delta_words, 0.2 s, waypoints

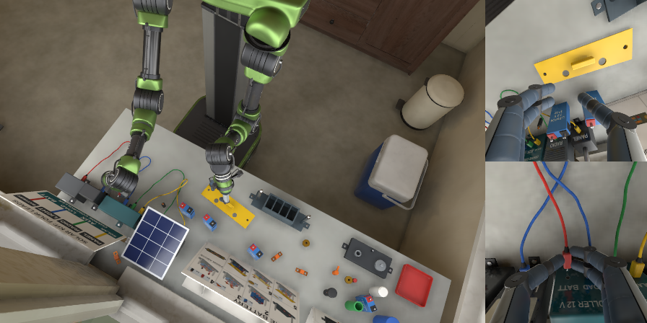R -391 1364 376, -2 100 -4, 90 1 -43, 7, tips 0 -11 142, 12 14 145, -12 13 145. L 6 1293 357, -13 99 -7, 46 0 -89, 34, tips 0 26 146, 12 -25 147, -12 -25 147. Base. Camera 2175, 7 93 35, 100 -8 0

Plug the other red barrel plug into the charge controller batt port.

R down 1 near 2 tipaway 0 close 7t500515493i500485493m500486494 L right 0 close 1t500500500i500500500m500500500 B501500500
